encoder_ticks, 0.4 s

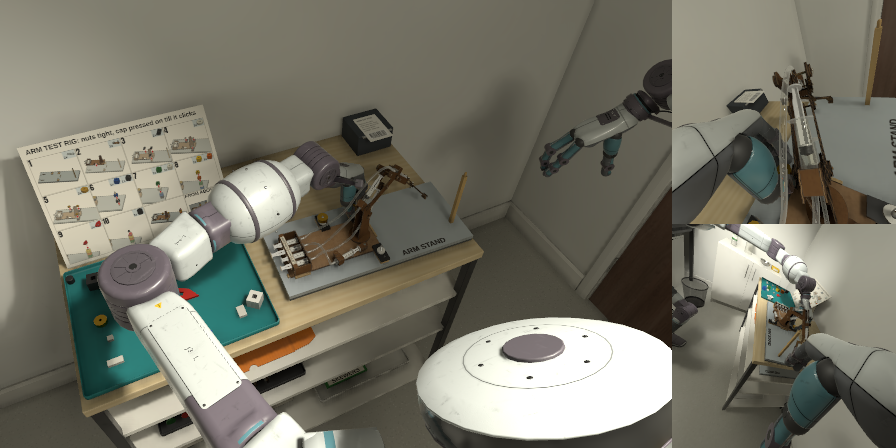R joints -22 127 52 65 149 -82 -83, 804 -449 223, 0 1 -100, 9 100 1, 119, tips 21 -14 152, 30 130 154, 6 130 155. L joints 125 41 -91 91 81 -50 31, 868 70 63, -8 -17 -98, -90 44 0, 17, tips 22 -37 153, 33 -73 153, 9 -76 153. Torso joints 291. Base. Camera -36 240 1015, 66 -9 -75, -10 -99 4
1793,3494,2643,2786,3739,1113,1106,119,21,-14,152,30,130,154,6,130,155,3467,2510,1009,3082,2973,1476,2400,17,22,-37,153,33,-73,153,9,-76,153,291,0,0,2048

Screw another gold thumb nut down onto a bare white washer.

1791,3495,2643,2783,3740,1112,1104,119,21,-14,152,30,130,154,6,130,155,3414,2455,1097,2925,3253,1374,1849,1,22,-55,148,32,-68,152,8,-69,152,292,0,0,2048
